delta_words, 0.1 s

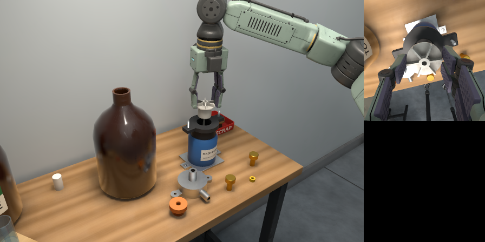R 74 381 764, 0 100 0, 95 0 32, 52. Base. Camera 584, 1 51 86, 100 -3 0

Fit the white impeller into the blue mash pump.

R down 20 tipaway 0 close 9
